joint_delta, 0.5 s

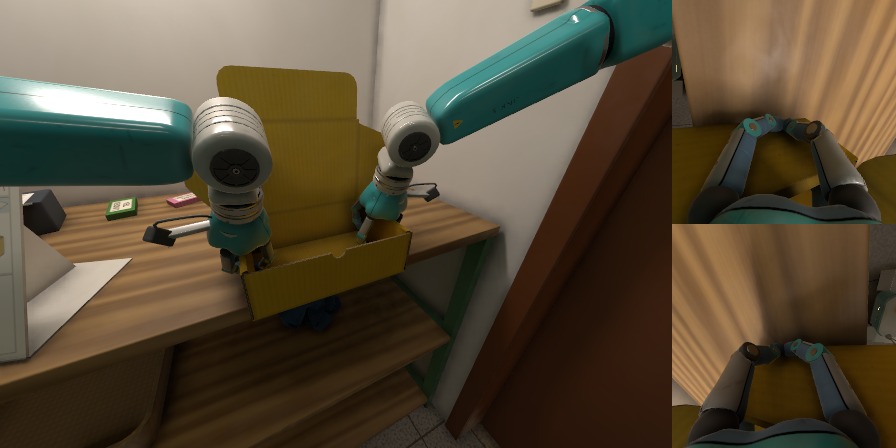R joints 82 49 -101 96 -115 52 130, 533 -208 870, 36 2 -93, -57 80 -20, 24, tips 0 -7 122, 8 0 122, 0 31 122, -28 0 123. L joints 72 19 -78 86 47 -88 -33, 497 43 877, 41 15 -90, 37 87 32, 18, tips 0 7 124, 9 0 123, 0 -25 127, -33 0 128. Torso joints 481. Base. Head -16 28. Camera 160 -24 1103, 85 -24 -46, -27 -96 0

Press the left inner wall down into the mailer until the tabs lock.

R483490494493465490530499t500501499i493500497m500500500r507500498 L498499497510475487546482t500476482i468500474m500542473r543500476 T499 B500500500
